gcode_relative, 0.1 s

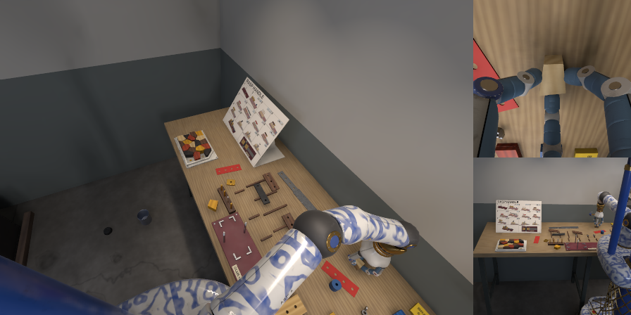R 671 17 31, 0 0 -100, 87 -49 0, 24, tips 0 -20 147, 19 11 147, -16 9 147. Base. Camera 134 4 842, 32 60 -74, 90 -43 4

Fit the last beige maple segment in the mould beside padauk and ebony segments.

G91 G1 X0.4 Y5.4 Z5.9 A0.0 B0.0 C0.0 S7.8
M100 (thumb) 0.0 5.0 -1.2
M100 (index) -5.2 -3.0 -3.0
M100 (middle) 4.6 -3.4 -2.4
